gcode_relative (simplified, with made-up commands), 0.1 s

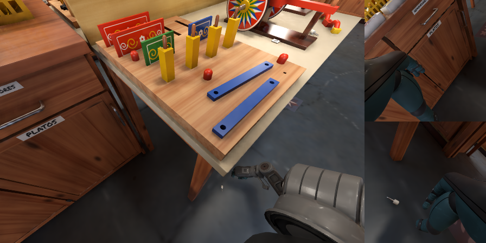R 93 -459 135, 0 1 -100, 89 46 0, 13, tips 15 27 124, 15 66 125, 6 44 75, -10 40 67. L 421 402 820, 0 0 -100, -88 47 0, 96, tips 15 12 123, 21 -106 124, 4 -106 125, -13 -107 122. Base. Head -48 55. Camera 209 -53 1082, 39 -43 -81, -74 -67 0

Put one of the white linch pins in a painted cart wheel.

T1 G91 G1 X6.6 Y17.0 Z-16.1 A0.0 B0.1 C-0.2 S12.5
